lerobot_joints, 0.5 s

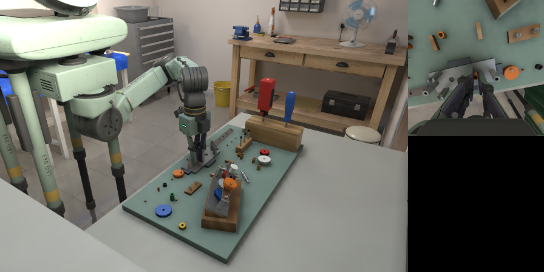R joints -94 102 66 135 -115 -96 -31, 510 122 899, 2 0 -100, -23 -97 -1, 8. Torso joints 574. Base. Camera 941 -519 1384, -47 75 -47, 84 54 1
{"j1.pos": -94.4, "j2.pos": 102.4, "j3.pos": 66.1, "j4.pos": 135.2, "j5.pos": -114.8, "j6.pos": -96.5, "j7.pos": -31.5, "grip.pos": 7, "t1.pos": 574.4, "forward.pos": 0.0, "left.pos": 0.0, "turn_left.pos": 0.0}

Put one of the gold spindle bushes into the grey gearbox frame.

{"j1.pos": -93.8, "j2.pos": 102.1, "j3.pos": 67.4, "j4.pos": 134.9, "j5.pos": -114.5, "j6.pos": -96.6, "j7.pos": -31.5, "grip.pos": 0, "t1.pos": 574.4, "forward.pos": 0.0, "left.pos": 0.0, "turn_left.pos": 0.0}
